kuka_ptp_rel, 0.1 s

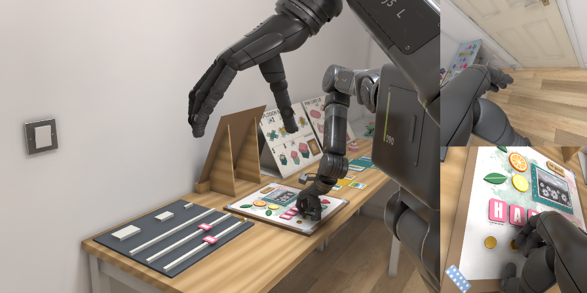R joints -12 91 -63 132 2 -67 151, 123 -433 14, -6 12 -99, 42 -90 -13, 15, tips 17 26 107, 17 67 106, 6 44 70, -10 40 62, -21 39 56. L joints 94 59 -49 112 79 -107 46, 417 284 495, 0 0 -100, -100 0 0, 96, tips 15 12 123, 21 -106 124, 4 -106 125, -13 -107 122, -28 -104 102. Torso joints 386. Base. Camera 473 798 609, -4 -96 -27, -100 4 0

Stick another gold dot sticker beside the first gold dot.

R: PTP_REL {A1 0.01, A2 0.09, A3 0.00, A4 0.02, A5 0.03, A6 0.06, A7 0.02}
R: GRIP(16.3)
R: SET_middle({middle_x 0.0, middle_y -0.8, middle_z 1.3})
R: SET_little({little_x 0.1, little_y -0.8, little_z 1.4})
